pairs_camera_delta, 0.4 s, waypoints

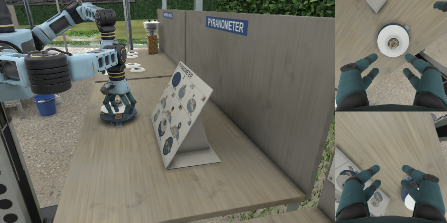R -183 2 936, 2 91 41, -92 -15 37, 45, tips 19 -31 131, 19 30 131, -19 31 131, -19 -32 131. L -251 -192 1093, 3 91 41, -55 36 -76, 56, tips 19 36 131, 19 -36 131, -19 -36 131, -19 36 131. Base. Camera 498, -3 -91 -41

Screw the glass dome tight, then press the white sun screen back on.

R: position x=+0 y=+0 z=+0 grip=+1 thumb thumb_x=+0 thumb_y=+0 thumb_z=+0 index index_x=+0 index_y=+0 index_z=+0 middle middle_x=+0 middle_y=+0 middle_z=+0 ring ring_x=+0 ring_y=+0 ring_z=+0 | L: position x=-3 y=-21 z=-5 rotation rx=+0.1 ry=+0.0 rz=+0.2 grip=+1 thumb thumb_x=+0 thumb_y=+1 thumb_z=+0 index index_x=+0 index_y=-1 index_z=+0 middle middle_x=+0 middle_y=-1 middle_z=+0 ring ring_x=+0 ring_y=+0 ring_z=+0
